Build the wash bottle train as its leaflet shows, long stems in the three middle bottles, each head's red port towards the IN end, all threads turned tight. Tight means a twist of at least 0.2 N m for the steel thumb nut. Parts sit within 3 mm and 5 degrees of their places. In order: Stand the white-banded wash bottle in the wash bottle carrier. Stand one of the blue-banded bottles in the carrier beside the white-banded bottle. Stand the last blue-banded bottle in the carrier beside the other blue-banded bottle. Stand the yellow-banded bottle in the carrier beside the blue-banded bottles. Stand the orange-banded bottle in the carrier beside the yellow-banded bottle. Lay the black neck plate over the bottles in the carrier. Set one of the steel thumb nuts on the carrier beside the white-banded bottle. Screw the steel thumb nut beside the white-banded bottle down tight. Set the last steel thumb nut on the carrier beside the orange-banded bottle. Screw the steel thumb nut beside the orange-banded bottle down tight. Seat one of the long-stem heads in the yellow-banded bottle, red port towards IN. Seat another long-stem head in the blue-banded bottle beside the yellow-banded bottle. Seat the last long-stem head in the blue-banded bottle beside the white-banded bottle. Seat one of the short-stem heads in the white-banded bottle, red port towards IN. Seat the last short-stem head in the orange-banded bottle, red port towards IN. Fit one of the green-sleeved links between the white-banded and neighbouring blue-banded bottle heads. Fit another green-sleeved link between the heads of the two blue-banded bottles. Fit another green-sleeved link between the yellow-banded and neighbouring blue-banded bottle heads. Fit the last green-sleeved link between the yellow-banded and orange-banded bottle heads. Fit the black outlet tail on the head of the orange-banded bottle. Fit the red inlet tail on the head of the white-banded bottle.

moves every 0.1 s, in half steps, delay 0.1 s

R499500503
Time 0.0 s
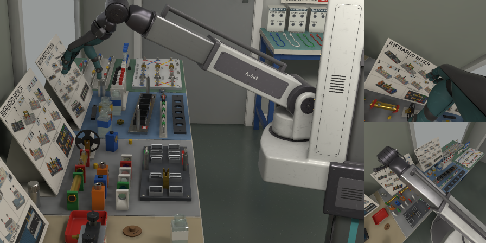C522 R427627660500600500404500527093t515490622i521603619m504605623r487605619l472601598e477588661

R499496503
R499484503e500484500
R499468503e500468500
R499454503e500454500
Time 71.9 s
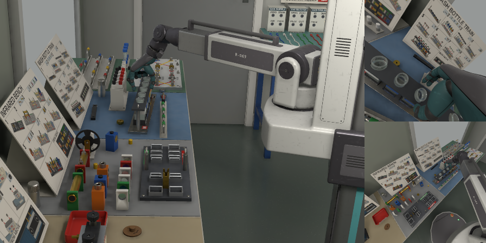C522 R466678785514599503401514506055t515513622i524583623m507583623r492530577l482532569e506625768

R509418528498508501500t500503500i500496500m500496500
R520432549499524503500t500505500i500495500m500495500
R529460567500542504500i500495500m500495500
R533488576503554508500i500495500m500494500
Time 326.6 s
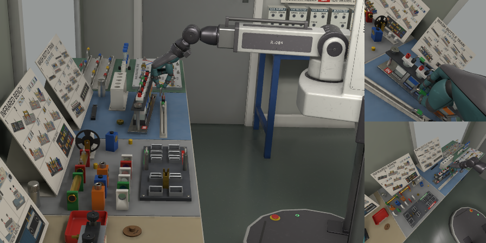C522 R484671775500600501400500501009t515535623i524560622m506559623r492530572l483531564e538624775

R431458573502504499500
R433464570501504502500
R451478553501504502500
R471488533
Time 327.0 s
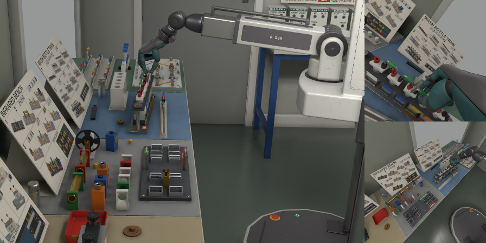C522 R470662790500600501400500505009t514536622i524560622m506560623r492530571l483531564e524615785

R486496516
hold
hold
hold
R500504500501500497500
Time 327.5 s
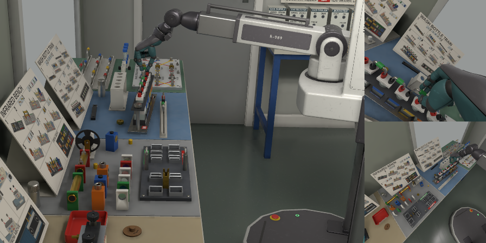C522 R467661792500600502400500505009t514536622i524560622m506560623r492530571l483531564e520614789

R500508500498500494500
R500510500498500494500
R499512503
hold
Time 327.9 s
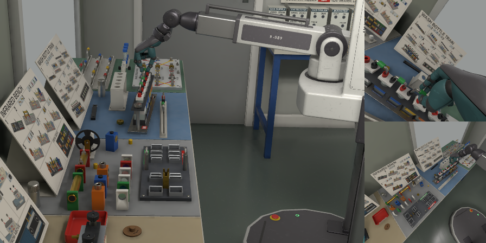C522 R468663792503600501400503505009t514536622i524560622m506560623r492530571l483531564e519614789

hold
hold
R500506500
R498512501499498498500
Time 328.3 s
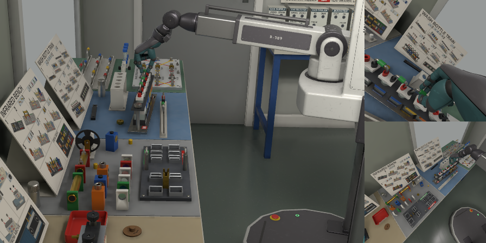C522 R468664792503600501400503505009t514536622i524560622m506560623r492530571l483531564e518615789

R499516503
R499514503
R501508502
hold
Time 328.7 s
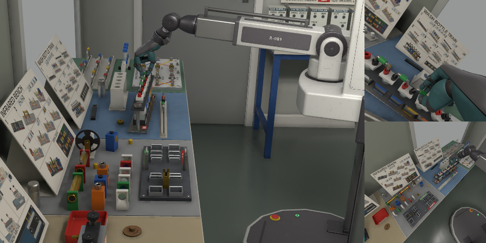C522 R468667792504600501400504504009t514536622i524560622m506560623r492530571l483531564e518617789

R498502501
hold
Rt501504499
Rt500501500i500499500m500499500r500500499
